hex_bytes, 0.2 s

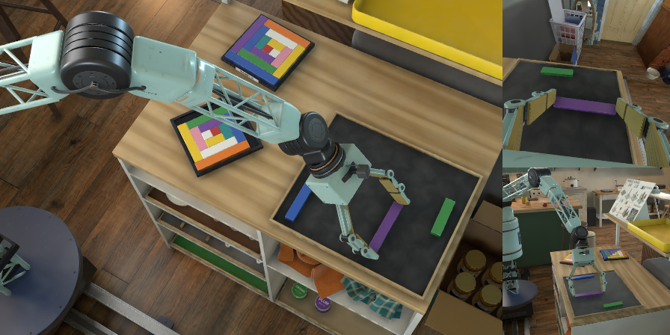R 211 1469 566, 58 73 -37, -53 0 -85, 148. Base. Camera 2293, -7 89 45, 100 8 0

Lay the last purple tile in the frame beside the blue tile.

7BF7BD66487180977C308800800800
